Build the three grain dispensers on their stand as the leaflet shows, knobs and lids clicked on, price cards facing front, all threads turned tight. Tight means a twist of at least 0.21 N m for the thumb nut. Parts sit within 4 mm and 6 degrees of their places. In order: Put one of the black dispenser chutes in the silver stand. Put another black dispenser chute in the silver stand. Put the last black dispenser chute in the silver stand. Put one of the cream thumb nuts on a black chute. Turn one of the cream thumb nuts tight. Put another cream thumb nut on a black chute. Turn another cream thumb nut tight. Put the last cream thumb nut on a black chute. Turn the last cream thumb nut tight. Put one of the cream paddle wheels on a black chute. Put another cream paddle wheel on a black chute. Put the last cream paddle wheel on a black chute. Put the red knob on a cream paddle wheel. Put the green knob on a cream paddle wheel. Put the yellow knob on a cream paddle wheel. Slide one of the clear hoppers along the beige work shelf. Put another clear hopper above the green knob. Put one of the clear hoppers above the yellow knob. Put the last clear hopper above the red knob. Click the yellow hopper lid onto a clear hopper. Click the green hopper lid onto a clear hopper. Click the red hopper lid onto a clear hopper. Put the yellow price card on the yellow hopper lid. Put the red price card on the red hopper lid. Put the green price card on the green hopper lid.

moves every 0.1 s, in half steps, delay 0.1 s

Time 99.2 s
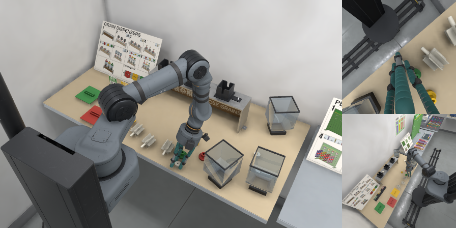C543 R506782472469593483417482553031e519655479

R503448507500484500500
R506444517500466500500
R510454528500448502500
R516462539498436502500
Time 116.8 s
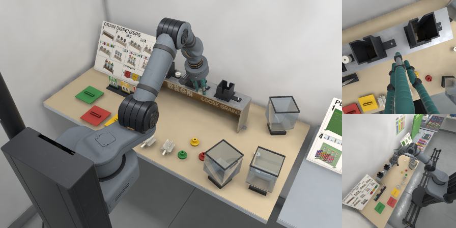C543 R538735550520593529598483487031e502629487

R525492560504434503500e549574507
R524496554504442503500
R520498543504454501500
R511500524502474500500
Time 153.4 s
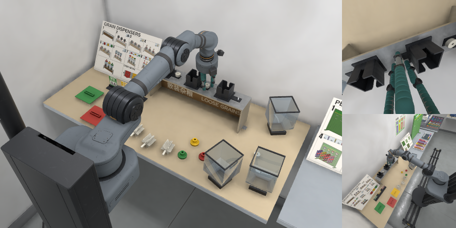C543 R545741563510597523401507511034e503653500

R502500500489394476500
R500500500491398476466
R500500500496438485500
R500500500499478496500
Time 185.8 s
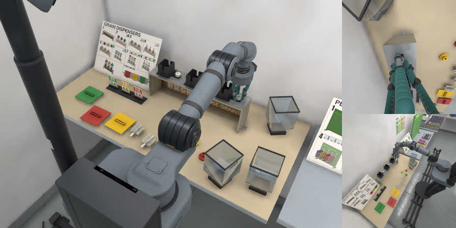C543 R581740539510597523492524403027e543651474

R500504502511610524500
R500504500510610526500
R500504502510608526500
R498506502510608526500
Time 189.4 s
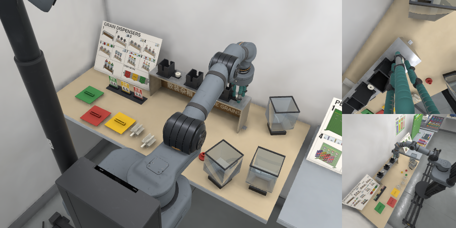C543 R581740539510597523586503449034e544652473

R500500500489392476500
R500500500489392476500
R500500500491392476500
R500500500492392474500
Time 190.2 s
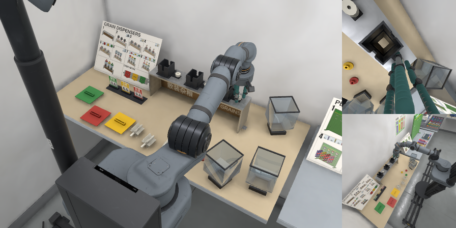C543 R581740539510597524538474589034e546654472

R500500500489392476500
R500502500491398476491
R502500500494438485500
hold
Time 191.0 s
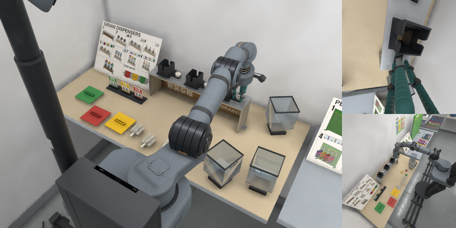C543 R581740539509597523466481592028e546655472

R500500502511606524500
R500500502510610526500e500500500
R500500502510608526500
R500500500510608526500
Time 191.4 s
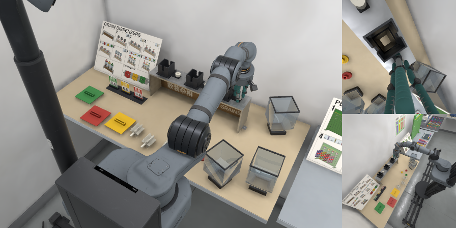C543 R581740539510597523544475586028e546655472

R500500500510608526500
R500500500510608526500
R500500500510608526500
R500500500512608526500
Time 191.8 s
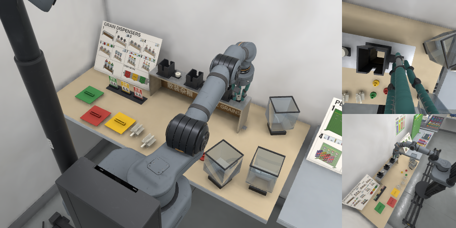C543 R581740539510597523598487513027e545653473

R500500500510608526500
R498500500510608526500
R498502500510608526500
R498502502510608526500
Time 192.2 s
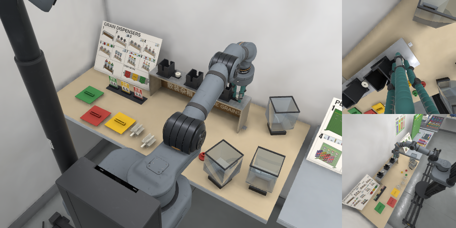C543 R581740539510597523583505444028e544652473

R498500502510608526500
R498500502510608526500
R500500502510608526500
R500500502510608526500
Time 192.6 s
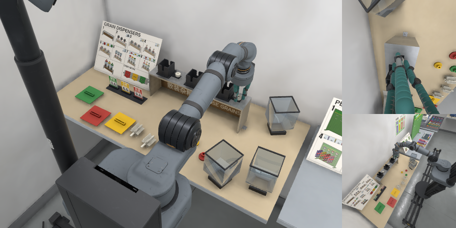C543 R581740539510597523513521403028e543652475

R498500502511608524500e498496500
R498500502511608524500
R498500502512608526500
R498500502512608526500
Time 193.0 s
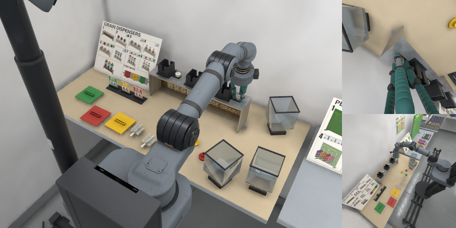C543 R581740539510597523435524428027e542652475

R497500504510608526500
R497500504510606526500
R499500504510606526500
R500500502510608526500
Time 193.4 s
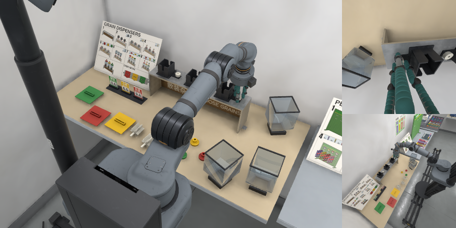C543 R581741539509597523400510501027e540653476

R500500502511608524500
R500500502511602524500
R500498502506564515500
hold
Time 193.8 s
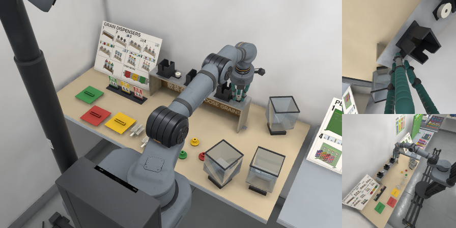C543 R581741539510597523429491569028e539656476

hold
R500500502502500500500
hold
hold
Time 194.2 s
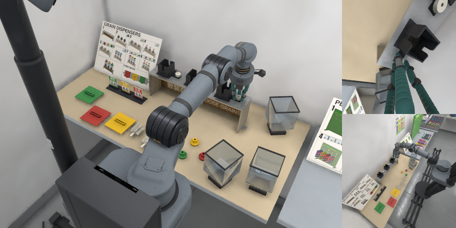C543 R581741539510597523432490572028e539656476

R500498502500498500506
R500496502500492498500
R500496502498454490500
R498500498491412480500
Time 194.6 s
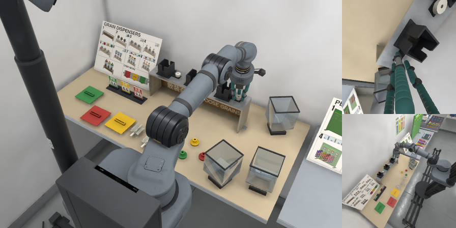C543 R580740539510597523426491567034e539656476

R502500498489396476500
R502500498492392474500
R500500498492392474500
R498500500490392474500
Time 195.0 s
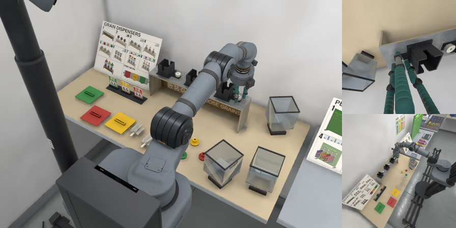C543 R581740539510597523401511495034e540653476

R502500500490392474500
R502502500489392476500
R502500500489392476500
R500500500492392474500
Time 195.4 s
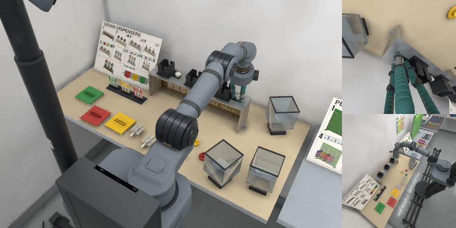C543 R581740539510597523449525417034e542652475

R500500500492392474500
R498500500489390476500
R500498500489392476500
R502500500489392476500
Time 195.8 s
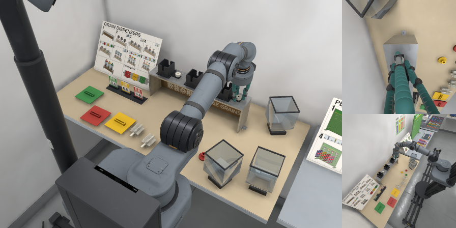C543 R580740539510597523521521404034e543651474

R500500500492392474500
R500500500492392474500
R500500498489392476500
R500500500489392476500
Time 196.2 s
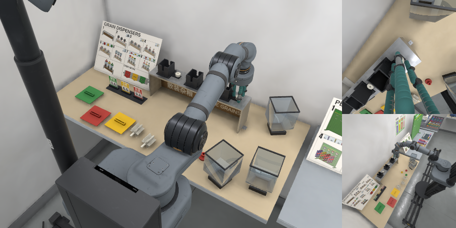C543 R581740539510597524587503451034e545652473

R500502500490394474500
R500500500490394474500
R500498500490392474500
R500500500489392476500
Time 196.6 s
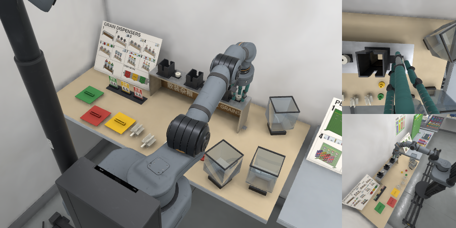C543 R581740539510597524594483530034e545653472

R500502500489392476500
R500500500490390474500
R498500500490392474500
R500500500490392474500
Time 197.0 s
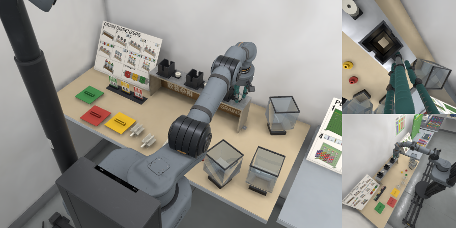C543 R580740539510597523537475589034e546654472

R502500498489392476500
R500500500491398476492
R500500500494438485500
R500500500499478496500
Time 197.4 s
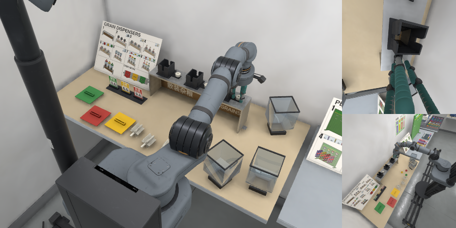C543 R581740539509597523461482590033e546655471

hold
R498500500500508502500
R498500500504548511500
R498500500509590522500
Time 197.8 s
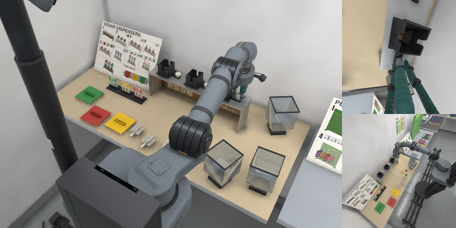C543 R581740539509597523464482591027e546655472

R498500500510608526500
R498502502510610528500
R498502502510610528500e500502498
R500500502510612526500
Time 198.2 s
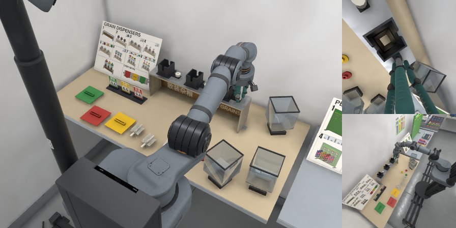C543 R581740539509597523544475586028e546654472

R500500502510612526500
R502500502510612526490
R500500500510612528490
R500500500512610528490
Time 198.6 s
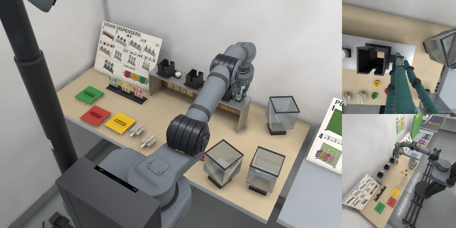C543 R581740539510597523599487510028e545653473

R498500502512610526500
R498500502510612526500
R500500502510612526500
R500502500512612526500
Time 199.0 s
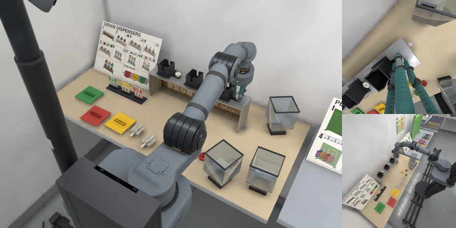C543 R581740539510597523574508433027e544652474

R498502502512614528500
R498502502514614528500
R499502504514614528500
R502502502512614526500
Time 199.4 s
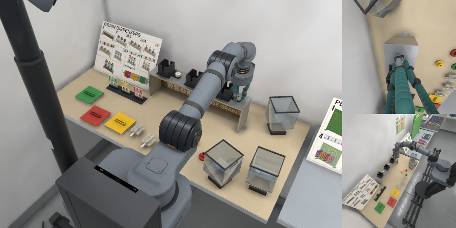C543 R581740539510597523497524403027e543652475

R500502500510614526500
R498502500512614528500
R498502502510614526500
R500504502510614526500
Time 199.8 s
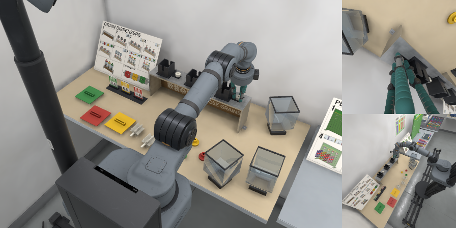C543 R581740539510597523429523433027e541652475

R498504502512614528500
R498504502514616528500e498504502
R497504504514618530500
R499502504512610528500
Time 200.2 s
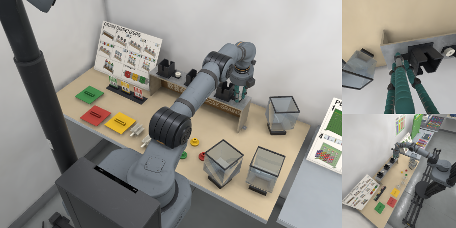C543 R580740539510597523401508510027e539653476

R500504500508568517500
R498504502503524505500
hold
hold
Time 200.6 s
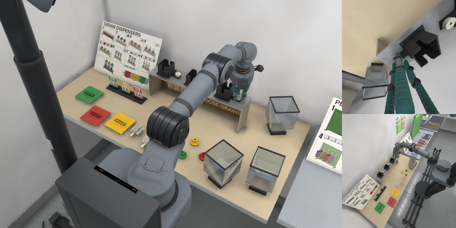C543 R581740539510597523413497549027e539655476

R498502502500502502510
R498502502500502500507
hold
R502500500
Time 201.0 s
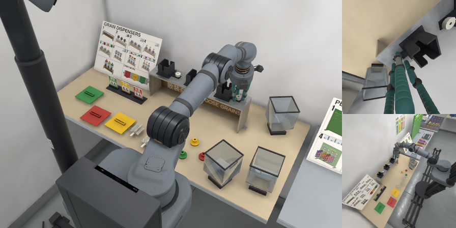C543 R580741539510597523413497549034e539655476

hold
hold
hold
hold
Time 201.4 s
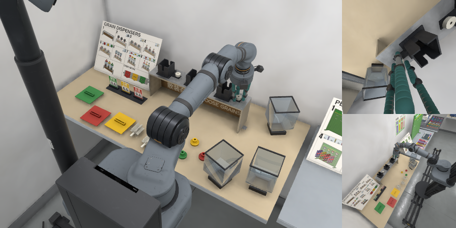C543 R581741539510597523413497550034e539655476

R497468493
R492440483500498500490
R481440467498492502500
R467460451496484501500
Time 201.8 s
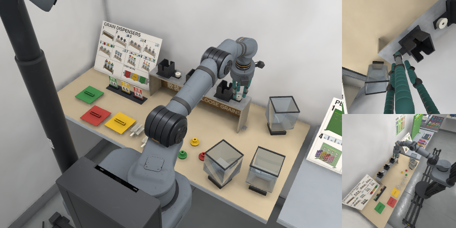C543 R579731535509597523412497547030e536645474

R450484440494472501500
R432500437492462501500
R409514448488454500500
R390524463486448500500
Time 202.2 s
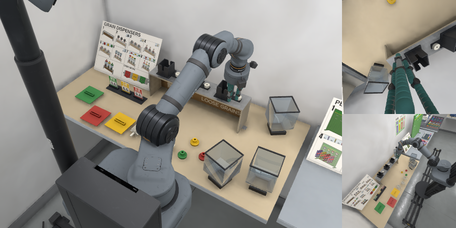C543 R567729524505598521404499527024e530633469

R382530478486446498500
R381532486486446498500
R382532489488448496500
R384532491489448494500
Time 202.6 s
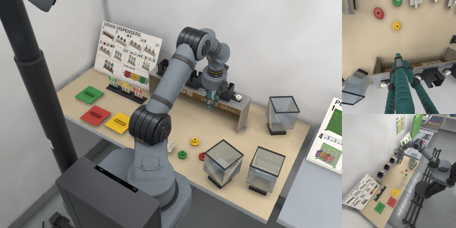C543 R542736520500599513401502487024e517628471

R382532493489446494500
R382532493491446495500
R384532493491448493500
R386532491493448491500
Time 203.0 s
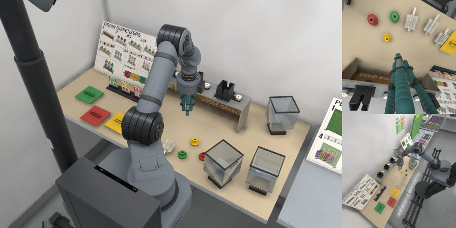C543 R516743519501600506415504448024e501627475

R384532493495446491500
R386532493496448489500
R384532493496448489500
R383532495498446490500
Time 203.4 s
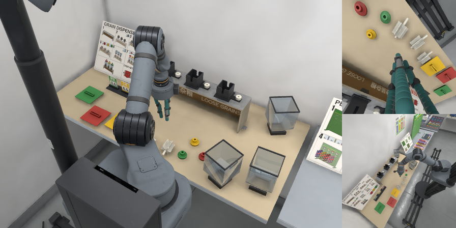C543 R490750518508600503443507418024e482630479

R385530495499446490500
R386530493499448490500
R385532495502448488500
R385532497504448488500
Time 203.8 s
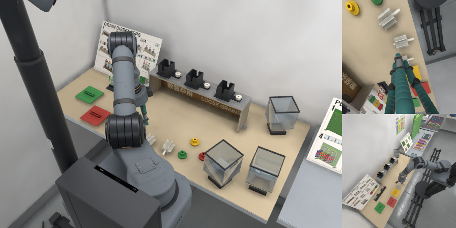C543 R464757517514599507481509402024e460634479

R383530497503448490500
R385530497503448490500
R395528499505452491500
R407524498507458493500
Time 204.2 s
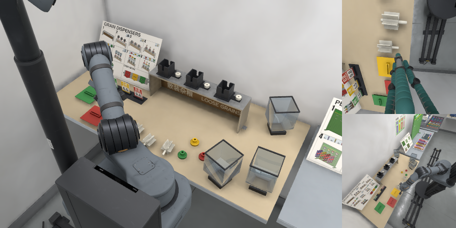C543 R439764516518597515521511403024e439641476

R446514498505474497500
R482504499
hold
hold
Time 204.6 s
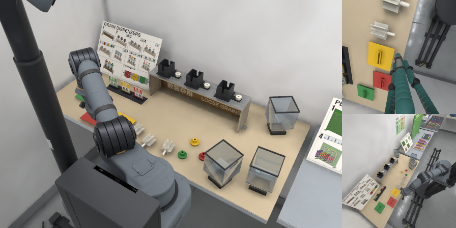C543 R429767516518596520536513408024e428646472

hold
hold
B500497500
B500486500
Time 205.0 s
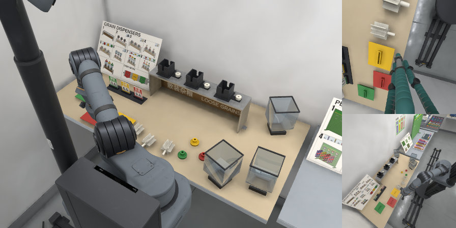C543 R429767516517596520536513408024e429645472

B500470500
B500455499
B500447499
B500443499
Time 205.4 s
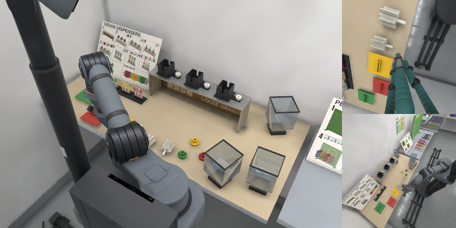C543 R441767508518596520536513408024e438646466

B500446500
B500453500
B500465500
B500479499
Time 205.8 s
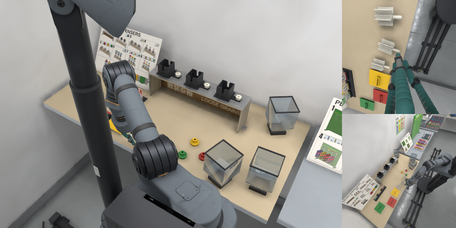C543 R461767495517596520536513408024e458645453

hold
hold
hold
hold
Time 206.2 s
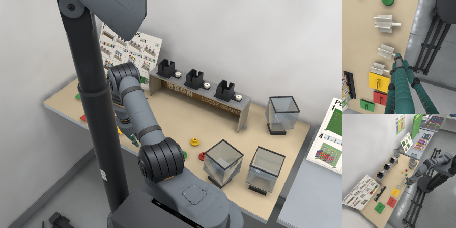C543 R463767494517596520536513408024e463645450

hold
hold
hold
R497520506
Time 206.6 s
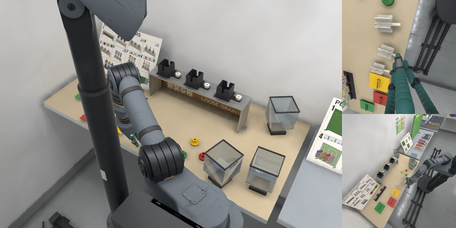C543 R463767494517596520536513407024e463645450

R499538510
R500544512
R502540512
R505538509
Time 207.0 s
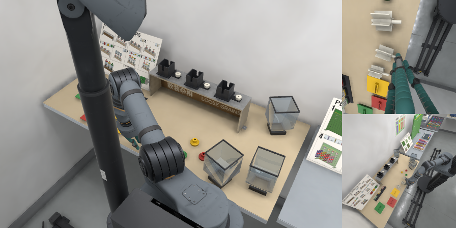C543 R463775496518596520536512407024e463652452

R505532507
R503520505502498500500
R501506504
hold
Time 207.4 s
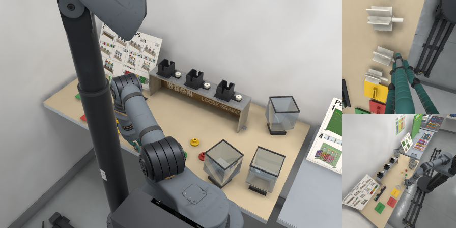C543 R464780497518596521536513408024e463659454

R500500500500500500476
hold
hold
hold
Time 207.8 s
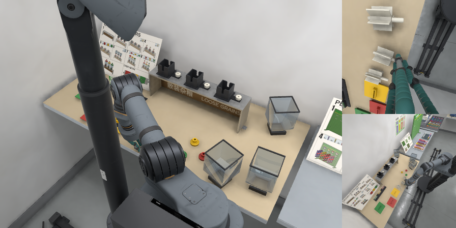C543 R464780497518596521536513408015e463659454

hold
hold
hold
hold
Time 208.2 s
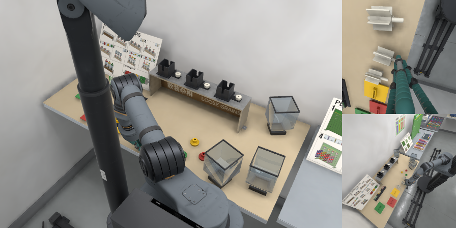C543 R464780497518596521536513408012e463659454

hold
hold
R508474503
R521448507
R547438513
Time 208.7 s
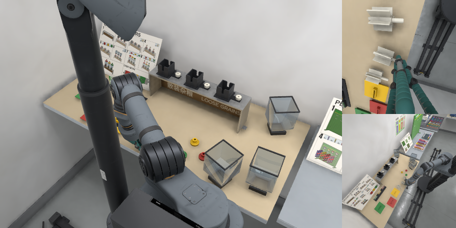C543 R465778497518596521536513408011e464657454

R572440521500498500500
R589438529
R597438531498498500500
R597436531498498500500
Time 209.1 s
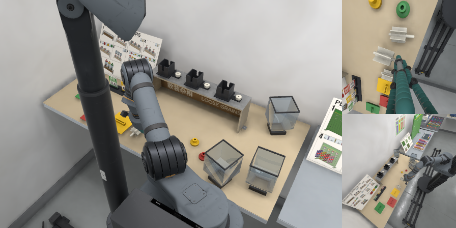C543 R479765502517596522537514408011e475643455

R597434531500498500500
R597434531500496500500
R596436533
R596436533498498500500
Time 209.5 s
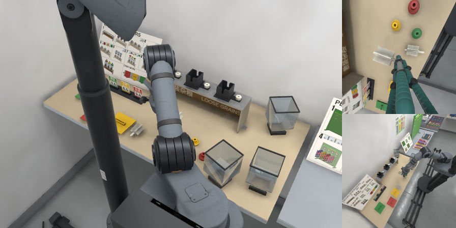C543 R500750508516596522540514409011e493632457

R596434533498498500500
R595436530500496500500
R596434533
R598434535500498500500
